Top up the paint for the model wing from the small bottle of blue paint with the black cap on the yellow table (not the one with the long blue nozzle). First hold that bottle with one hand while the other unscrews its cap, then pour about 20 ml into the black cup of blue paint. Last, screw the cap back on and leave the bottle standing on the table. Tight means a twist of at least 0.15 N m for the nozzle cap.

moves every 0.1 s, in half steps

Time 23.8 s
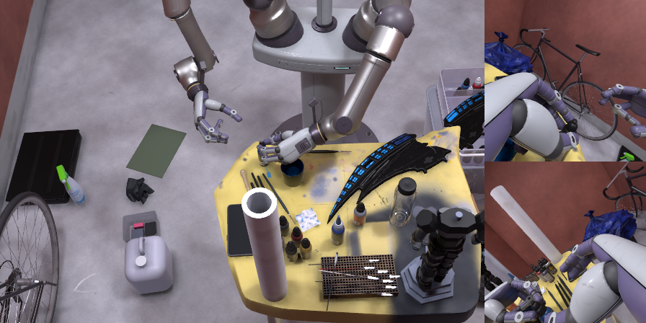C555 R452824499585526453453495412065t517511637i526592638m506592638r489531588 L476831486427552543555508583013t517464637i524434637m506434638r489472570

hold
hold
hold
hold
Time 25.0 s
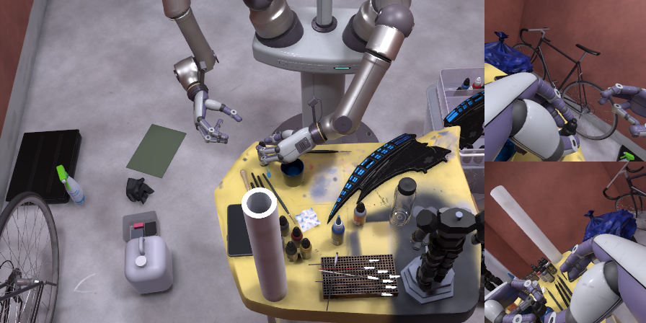C555 R452824499585526453453495412065t517511637i526592638m505592638r489531588 L476831486427552543555508583025t517469637i524428637m505428638r489472572

Li501494501m500494500r500499510
Lr500498510
L500496498498502498500t500502500i500499500m500498500r500498509
L502478498494506497500t500504500i500497500m500497500
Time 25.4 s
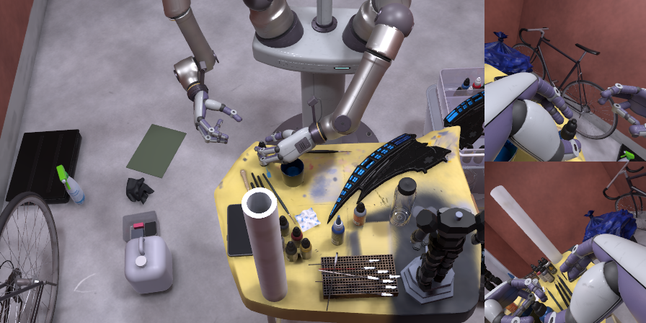C555 R452824499585526453453495412065t517511637i526592638m506592638r489531588 L476831486428553544556508582034t517474637i525423638m506423638r489470585

L502462498490512497500r500499504
L501456496485518494500
L498460498481522492500i500499500
L496472501479524489500r500500501
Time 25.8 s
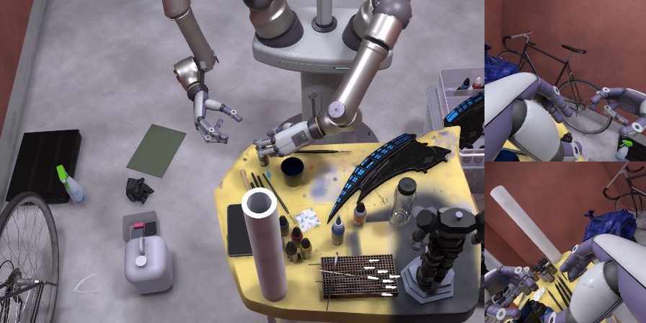C555 R452824499585526453453495412065t517511637i526592638m505592638r489531588 L476823486437562546567514573040t517477637i525421638m506420638r489469588

L494484501477526489500
L492488503475526489500
L492488503477526489500
L492488503477528491500
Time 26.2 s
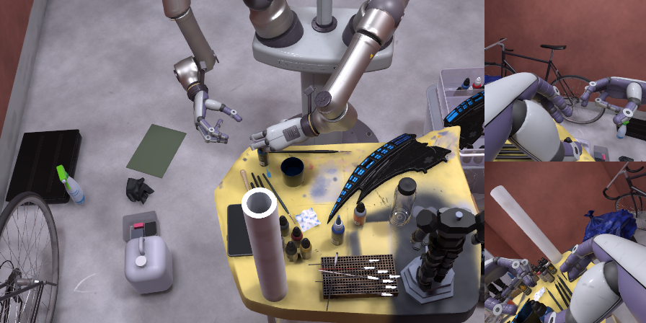C555 R452824499585526453453495412065t517511637i526592638m506592638r489531588 L475820486452575546582520554040t517477637i525420638m506420638r489470588

L492490503477528491500
L492490503475526489500
L491488505475526489500
L491488505477528489500
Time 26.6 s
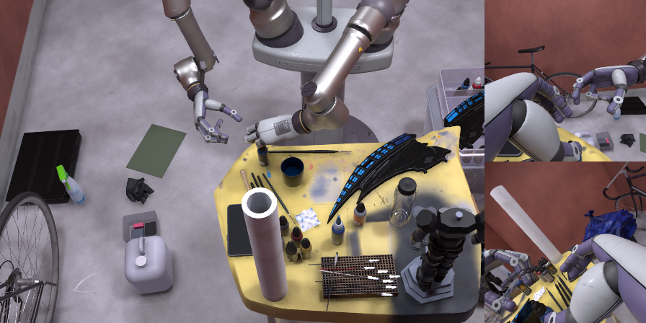C555 R452824499585526453453495412065t517511637i526592638m505592638r489531588 L474818487467586539592521533040t517477637i525420638m506420638r489470588

R502504498 L491490505477526489500
R511516495 L494494503477526491500
R521528491 L496496503477528491500
R528538485 L496500503477528489500
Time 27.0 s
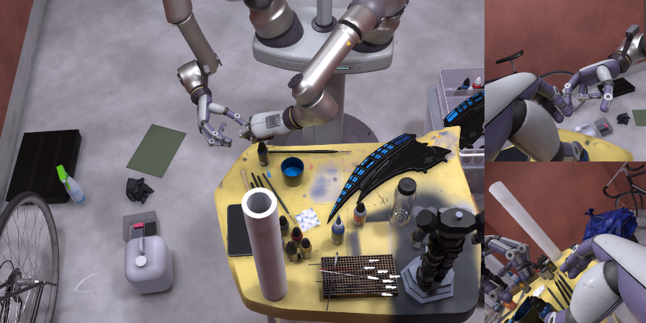C555 R455827498585526453453495412065t517511637i526592638m506592638r489531588 L474818487479593531597518513040t517477637i525420638m506420638r489470588

R532540484 L496500503475526489500
R534542484 L498500502475526491500
R534540484 L498502504477526491500
R537536481 L498504504479524489500
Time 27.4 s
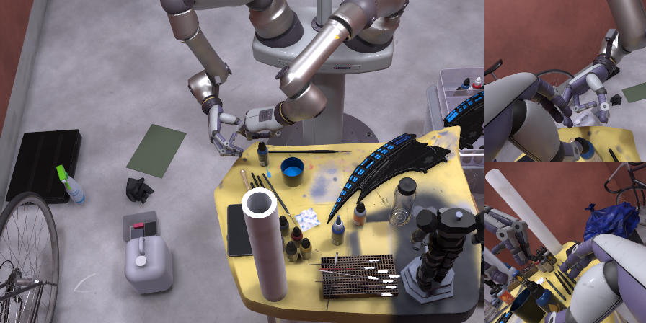C555 R463837494585526453453495412065t517511637i526592638m506592638r489531588 L474818487492599515599510488040t517477637i525420638m505420638r489470588

R541530479t500504500i500498500m500497500 L496502503481522490500
R539524479t500506500i500496500m500495500 L498500502483520492500
R537518479m500495500 L498500504485518494500
R530512484t500504500i500496500m500495500 L500502502487514494500
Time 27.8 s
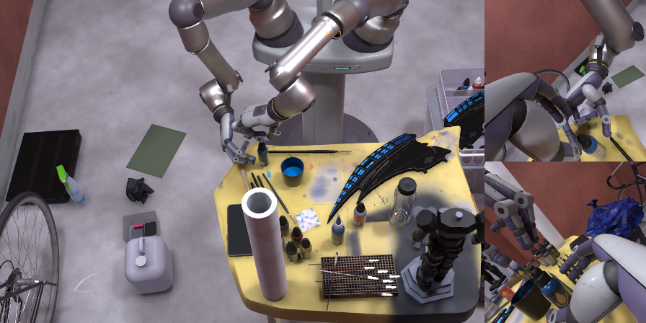C555 R471842489585526453453495412055t517516637i526589638m506587638r489531588 L473818487499600503596502473040t517477637i525420638m506420638r489470588

R522508489t500504500i500495500m500496500 L500502502491512495500
R511504493t500509499i500495499m500495499r500499498
Rt500501500i500497500m500499500r500500499 L498500500498502500500
Rt500505499i500495499m500496499r500500499
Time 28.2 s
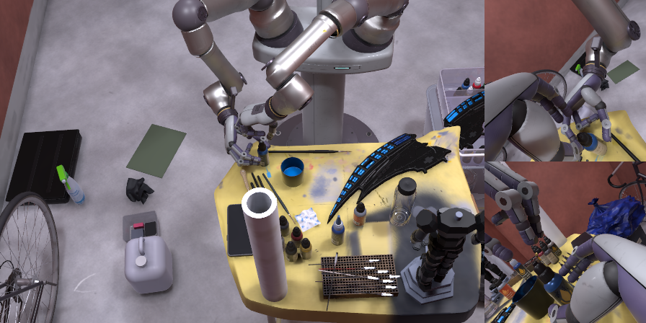C555 R473842488584526453453495412045t517522636i525584638m505583637r489530587 L473819487501600500595499469040t517477637i525420638m505420638r489470588

Rt500497500i500501500m500501500r500500501 L500500500
R500500500t500499500i500499500r500500501
Rt500502500i500498500m500499500r500500499
R502502498t500502500i500498500r500500501
Rt500504500i500495500m500496500
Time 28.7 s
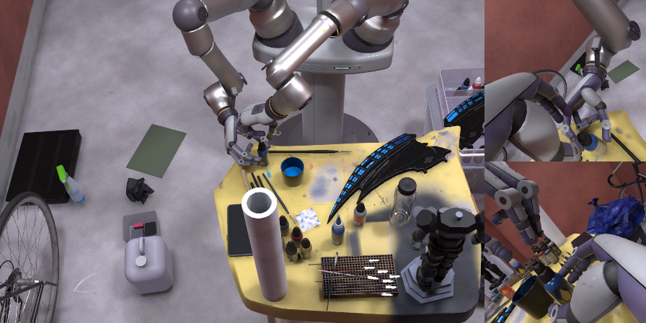C555 R473843488585526453453495412042t517523636i525581638m506581637r489530588 L473819487501600500595499469040t517477637i525420638m506420638r489470588

Rt500504500i500496500m500496500r500500501
Ri500496500
Rt500503500i500495500m500496500
Rt500503500m500496500
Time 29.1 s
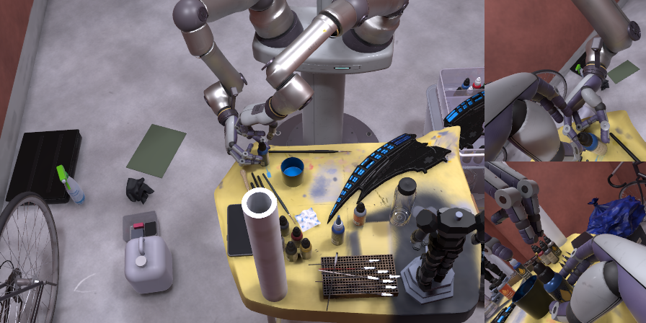C555 R473843488584526453453495412033t517527636i525575638m505576637r489530588 L473819487501600500595499469040t517477637i525420638m506420638r489470588

Ri500495500
Rt499503500i500495500m500496500
Rt499498500i500501500m500496500
Ri500501500
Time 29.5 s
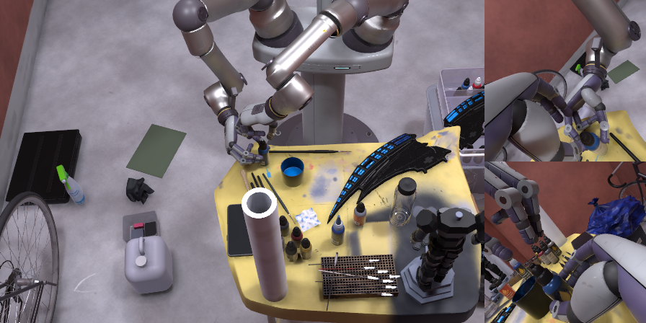C555 R473843488584526453453495412029t516527637i524573638m505572637r489530588 L473819487501600500595499469040t517477637i525420638m506420638r489470588

Rm500496500
Rt501509499i499494499m500497499r500500499
Rt502524494i499487496m500491496r500499496
Rt504536488i498481494m500485493r500498495
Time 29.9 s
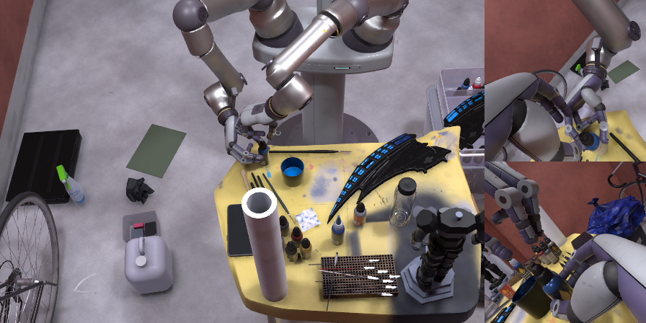C555 R473843488584526453453495412025t517530636i524571638m505570637r489530586 L473819487501600500595499469040t517477637i525420638m506420638r489470588

Rt503535487i498481494m500483492r500499495
Rt503535486i498480493m500482491r500499495
Rr500499495
Rr500499495
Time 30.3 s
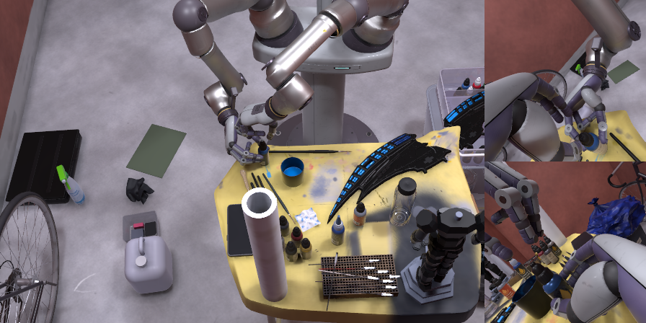C555 R473843488584526453453495412023t517531636i524571638m505570637r489528580 L473819487501600500595499469040t517477637i525420638m506420638r489470588

Rr500499495
Rr500499495 L502504500500502500500i500501500m500501500
Rr500499495 L504524502500512500500t500495499i500503499m500503499r500500499
L505542505500524500500t500498500i500502500m500502500r500499500
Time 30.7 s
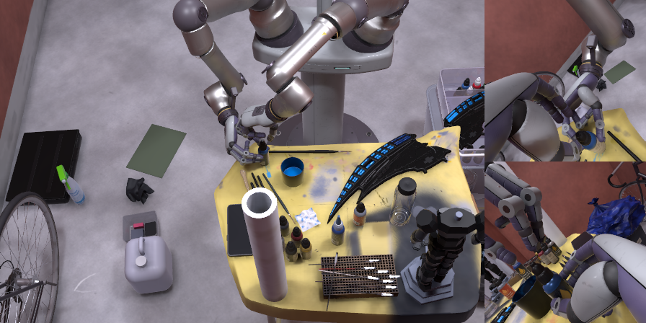C555 R473843488584526453453495412023t517531636i524571638m505570637r489527574 L474821487500600500594499466038t517476637i525421638m506421638r489470588

Rr500500496 L504550502500528500500t500495499i500503499m500502499r500500499
L502548500500526500500t500500501i500502500m500502500r500500501
L502540500500520500500t500499500i500501500m500501500r500501500
L502530500500516500500t500494499i500503500m500504499r500501497
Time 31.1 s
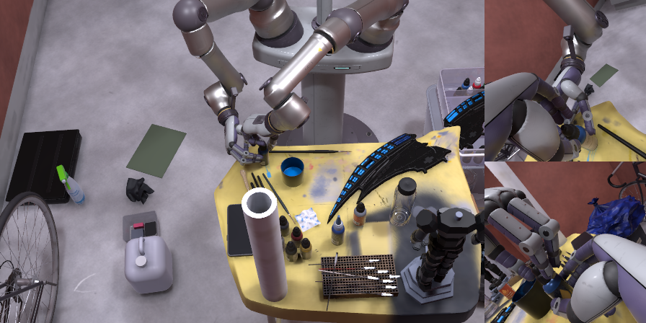C555 R473843488584526453453495412023t517531636i524571638m505570637r489527571 L474830488500600500586500449033t517474637i525424638m505424637r489469588

L500516500t500498500i500499500m500501500r500500499
Lt500494499i500503499m500503499r500500498
Lt499503501i500499500m500498501r500499502
L500500500
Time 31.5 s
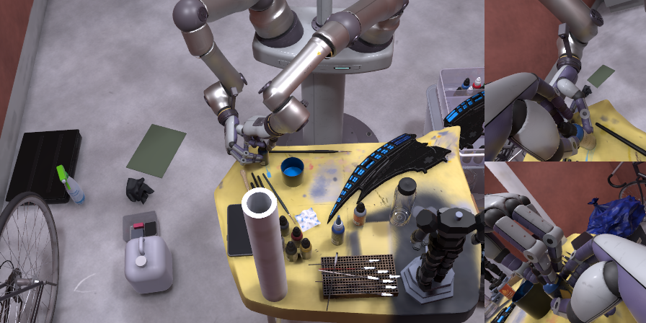C555 R473843488584526453453495412023t517531636i524571638m505570637r489527570 L475832488500600500584500446028t517470636i525425637m506425637r489469587

Lt500502501i500500501m500500501
L498500500t500497499r500501500
Lt500497500m500503500r500500501
L498500500t500495500i500505500m500505500
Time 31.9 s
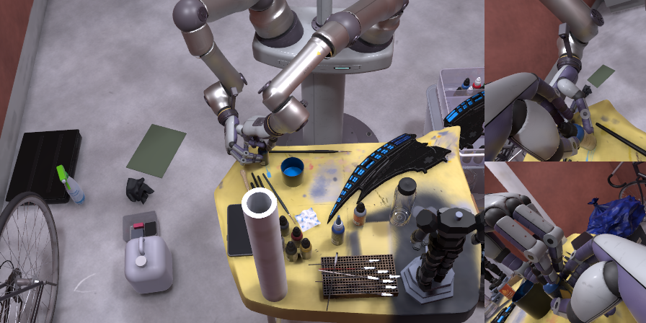C555 R473843488584526453453495412023t517531636i524571638m506570637r489527570 L474833488500600500584500446027t517469636i525426638m506427638r489470588

Li499506500m500505500
Lt500499500m500505500
Lt500502500i499505500m500505500
Li499506500m500505500r500500499
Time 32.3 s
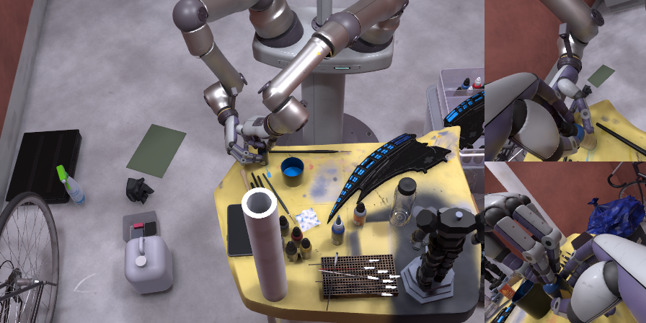C555 R473843488585526453453495412023t517531636i524571638m506570637r489527570 L474832488500600500584500446020t517469637i524432638m505433638r489469589

Li500501500m500505500
Lm500505500
Lm500505500
Lt501490498i499507498m500504498r500501499
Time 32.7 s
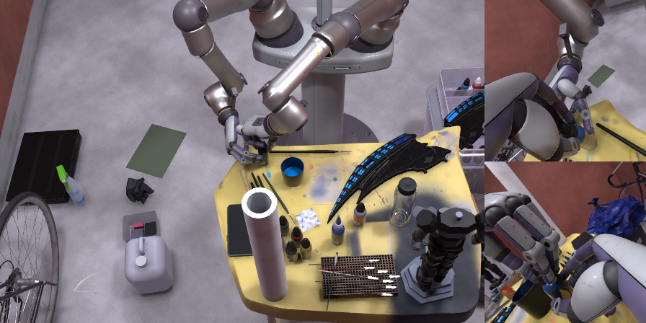C555 R474843488585526453453495412023t517531636i524571638m506570637r489527570 L474832488500600500584500446019t517471637i524433638m506437639r489469588

Lt501481495i499512497m500507496r500502495
Lt502477493i499513496m500509494
Lt502474491i499514495m500511493r500501495
Lt502474491m500512494r500501495
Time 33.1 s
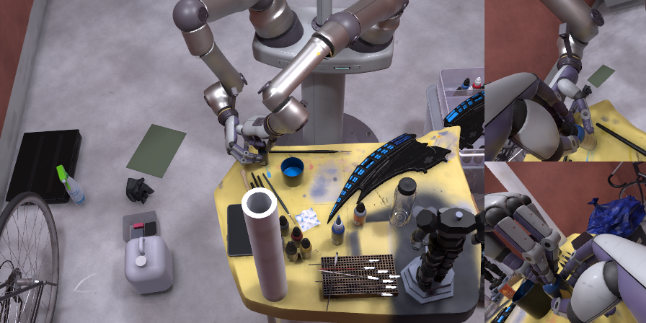C555 R474843488585526453453495412023t517531636i524571638m505570637r489527570 L474833488500600500584500446015t517468636i524435638m506438637r489471582

Rt502534487i498479493m500482492r500501500 Li499515494r500501495
Lm500511494r500501495
Lr500501495
L500500500500496500500r500501495
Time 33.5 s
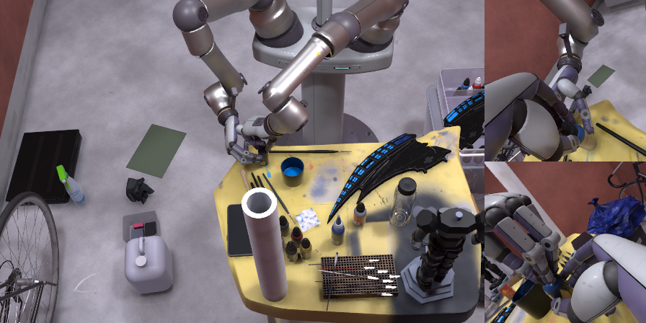C555 R473843488585526453453495412023t516531636i524571638m505570638r489528571 L474833488500600500584500446015t517468636i524435638m506438637r489472576

L500500500500478500500r500500495
R500502500 L500500498500460500500
L500498498500452500500t504473490i499515494m500512494r500499497
L500498498500448500500r500500498
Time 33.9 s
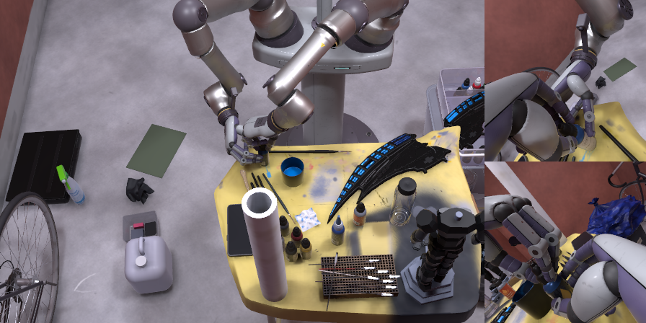C555 R474843488585526453453495412023t516531636i524572638m506571638r489528571 L474833488501600500596499472015t513467636i524436638m505437638r489472571

L502498498498446502500
L502498498498444502500t509470489i499516494m500516492
Rt502532487i498478491m500480490 L500498498500442500500t511467487i499517493m500519490
L500498498500442500500t514465486i499518493m500520489
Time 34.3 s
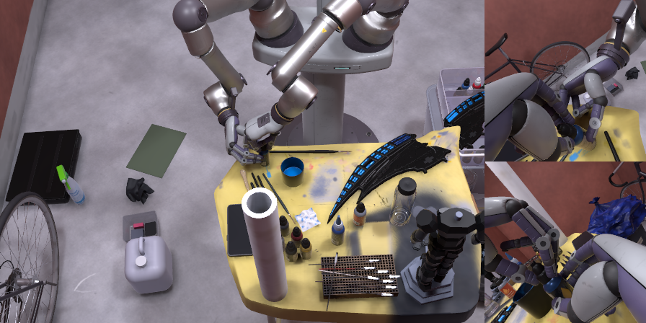C555 R474843488585526454453495412023t516532636i524572638m506571638r489528571 L474833488501600501599499514014t509467636i523437637m506436638r489472570

L502498498498448500500t515465485
L502498498498458500500
L498498500498478500500
Lt505466485i498522490m500515491
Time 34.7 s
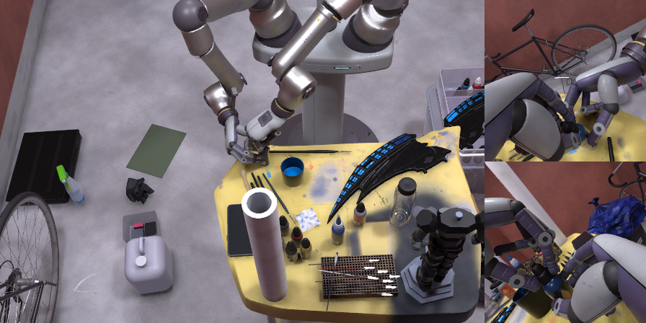C555 R474843488585526453453495412023t516531636i524571638m506570638r489528571 L474832487500600500593500537013t521466636i524434639m506440637r489472570

hold
Rt503534487i498480493m500482491 L500500500500500500500t500470488i498522491m500512493
Lt499477492i499518493m500508496r500500499
hold
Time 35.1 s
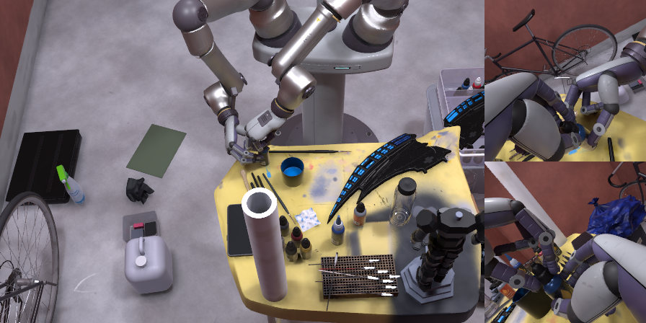C555 R473843488585526453453495412023t516531636i524571638m505570638r489528571 L474832487500600500593500538014t521467636i524433638m506439637r489472570

L502500500500498498500t498478493i499515494m500507496
L502500500500488498500t498482494i499514495m500506496
L502500500500480500500t498484495i499512496m500505497
L502498500500480500500i499513495
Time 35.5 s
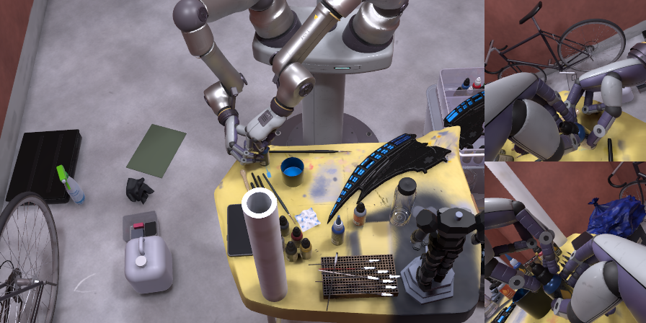C555 R474843488585526453453495412023t516531636i524571638m506570638r489528571 L475833487501600500588499547015t519467636i524433638m506438637r489472570

L500498500500484500500i499514495
L500498500498486500500t500483495m500507497
L500498502500488502500
L500498502500490502500t500484496i499512496
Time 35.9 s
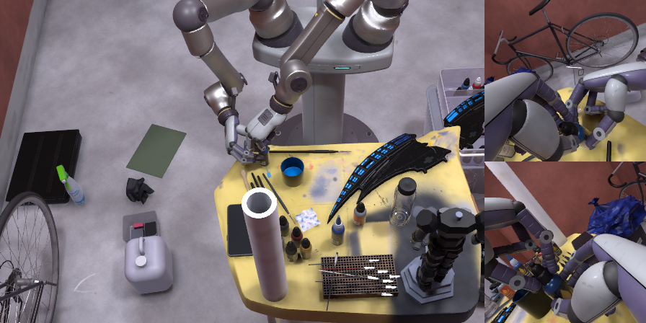C555 R474843488585526453453495412023t516531636i524571638m505570638r489528571 L475832487501600500583499555015t517467636i524434638m505437637r489472570

L500500500500488500500t501485496m500507497
L500500502500484500500
L502500502500480502500
L502500502500468502500m500507497
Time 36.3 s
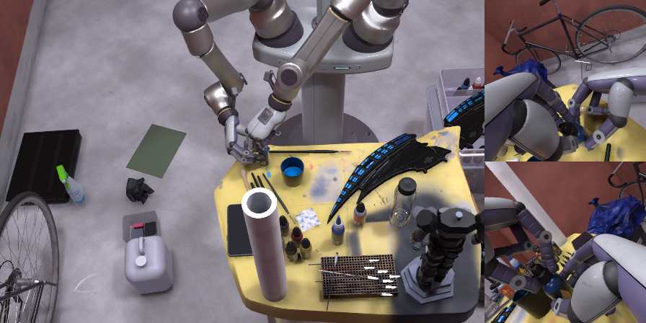C555 R474843488585526453453495412023t516531636i524571638m506570638r489528571 L475832487501600500575500566015t516468637i524434638m505437638r489472570

L502500502500452500500
L500500502500428500500
L500500502500410502500
L498500502500398502500
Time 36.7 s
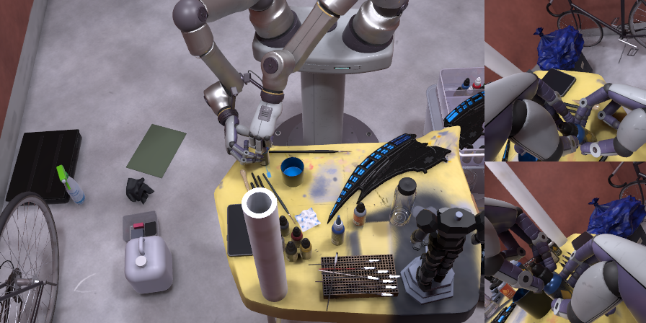C555 R474843488585526453453495412023t516531636i524571638m505570638r489528571 L475832487500600500529500596015t516468637i524434638m505437638r489472570

L500498500500392500500
L500498502500392498500
L501498504500394498500t503485496i499510497
L499498504500396498500
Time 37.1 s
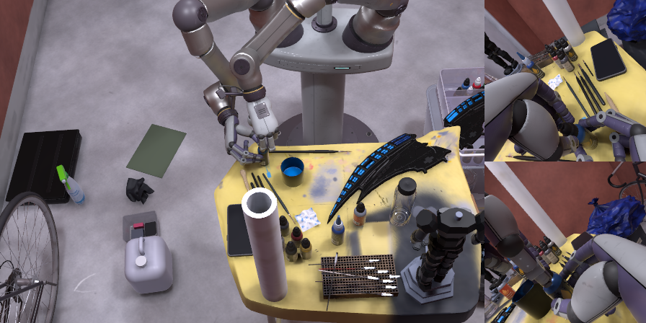C555 R473843488585526453453495412023t516531636i524571638m506570638r489528571 L475832487499600500452500587015t516468637i524434638m505437638r489472570

L499500504500404498500
L499500506500420498500
L499500504500434498500
L499500504500460498500
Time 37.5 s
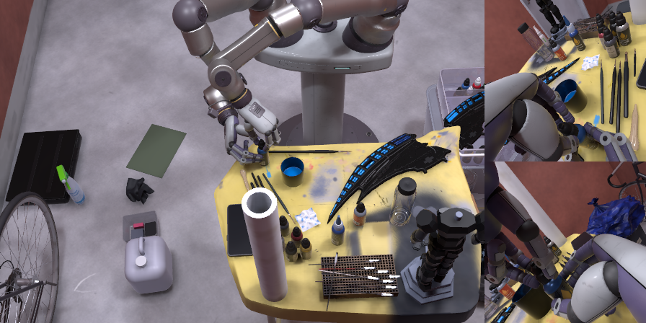C555 R473843488585526453453495412023t516531636i524571638m506570638r489528571 L475832488500600499413501550015t516468637i524434638m505437638r489472570

hold
hold
L502500502502500500500
hold
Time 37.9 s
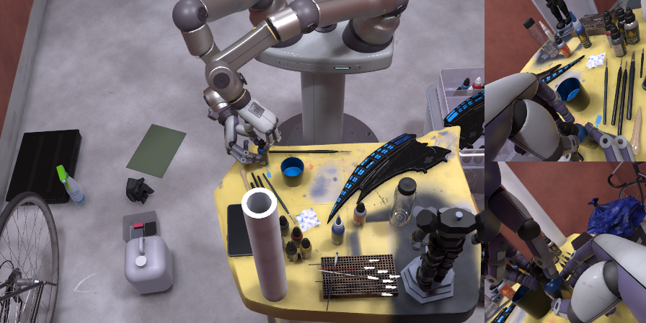C555 R473843488585526453453495412023t516531636i524571638m505570638r489528571 L475832488500600500412500547015t517468637i524434638m506437638r489472570

Rt504534487m500481490
Lt502489497i499509497m500505497
Lt501496499i500504499m500502499
Lt500501500i500499500m500499500
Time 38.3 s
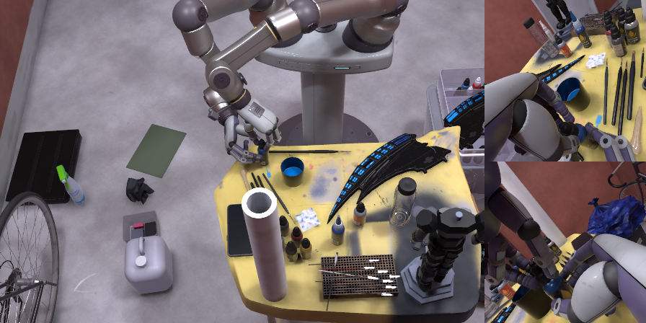C555 R473843488585526453453495412023t516531636i524571638m506570638r489528571 L475832488500600500412500547016t517468637i524434638m506437638r489472570

Li500499500m500499500
Lt500502500i500498500m500498500
Lt500502500i500498500m500498500
Lt500505500i501495500m500494500r500500502
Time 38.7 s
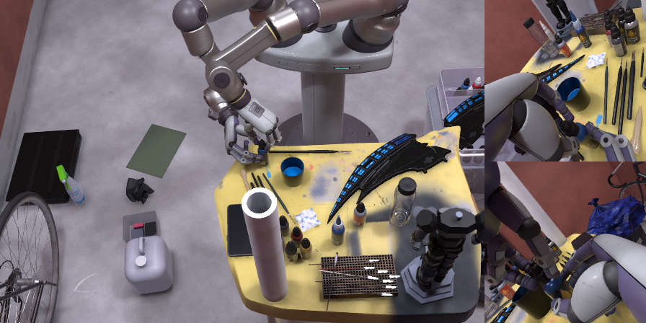C555 R473843488585526453453495412023t516531636i524571638m505570637r489528571 L475832488500600500412500547022t517470637i524430639m506434638r489472570

Lt500506500i501491499m500490500r500499510
Lt500503500i501493499
Lt500499500i500497499r500498510
L500500498500502500500t500498500r500498509
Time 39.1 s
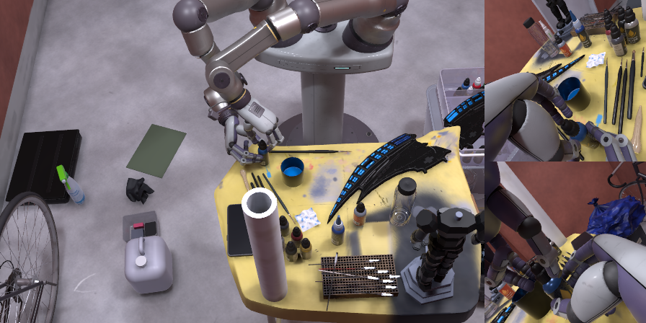C555 R473843488585526453453495412023t517531636i524571638m505570637r489528571 L475832488500600500412500547033t517473637i525423638m505425638r489471581

L498500498500524500500t500499500i500501500r500498508
L498500498500548500500i500501500
L498498500500570500500
L498500500500588500500r500500501
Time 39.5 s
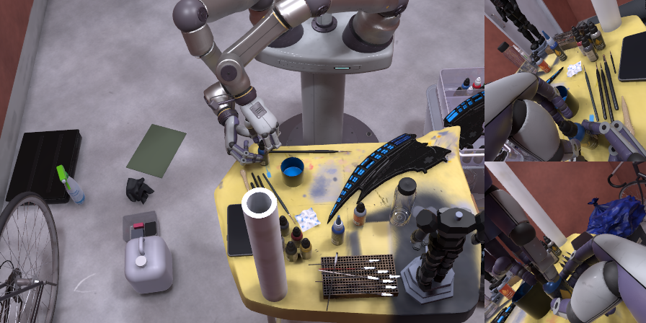C555 R473843488585526453453495412023t517531636i524571638m506570637r489528571 L475832488501600500438500578032t517473637i525424638m505425638r489469588

L500500502500598500500
L500500502500602500500
L498498502500606500500
L499500504502606502500
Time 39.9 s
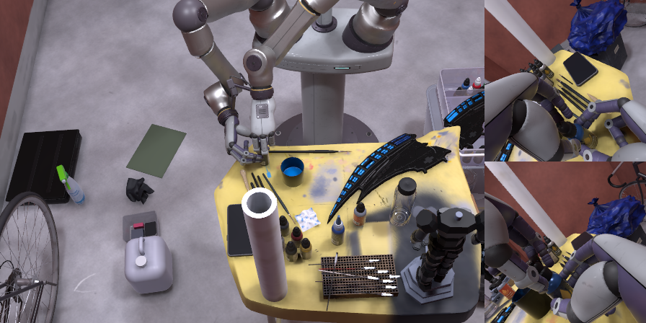C555 R473843488585526453453495412023t517531636i524571638m506570637r489528571 L474832488502600499500501600032t517473637i525424638m505425638r489469588

L501500504502606502500
L501500504502602500500
L502500500502588500500
L500498498502564502500
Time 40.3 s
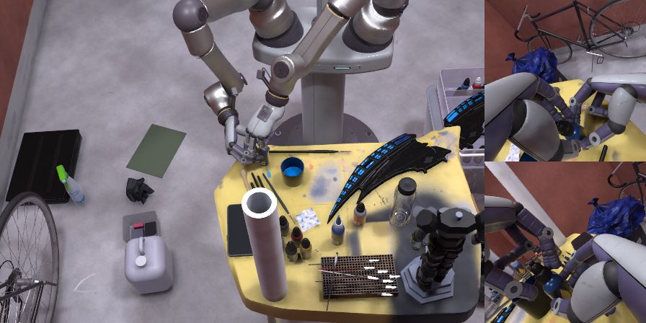C555 R473843488584526453453495412023t517531636i524571638m505570637r489528571 L475832489502600500571499571032t517473637i525424638m506425638r489469588

L499498496499542504500
L499498496500526502500
L501500496500516500500
L498500500500514500500
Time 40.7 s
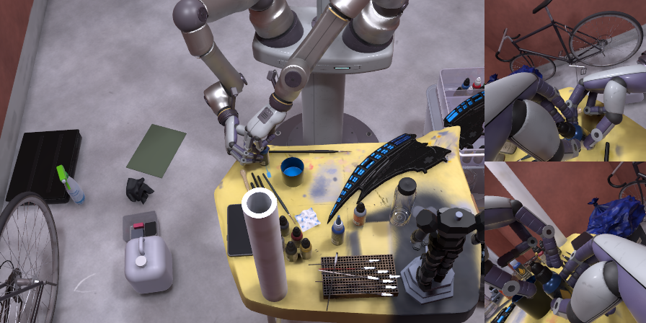C555 R473843488584526453453495412023t517531636i524571638m505570637r489528571 L475832488500600499583500556032t517473637i525424638m505425638r489469588

L500500498500512500500
L500500498500510498500
L502500498502512498500
L500500500502516498500
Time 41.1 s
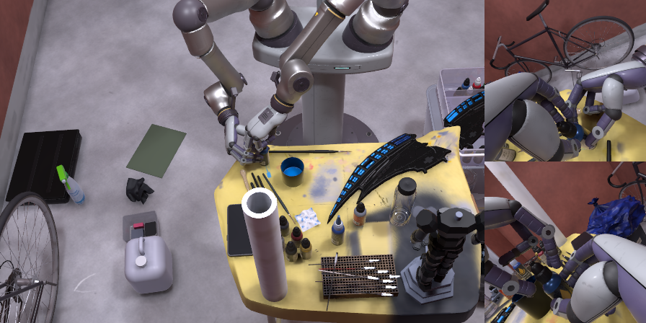C555 R473843488585526453453495412023t517531636i524571638m506570637r489528571 L475832488500600499587501549032t517473637i525424638m505425638r489469588

L498500502502520498500
L498500502502524498500
L502500500500530498500
L502500500500536498500
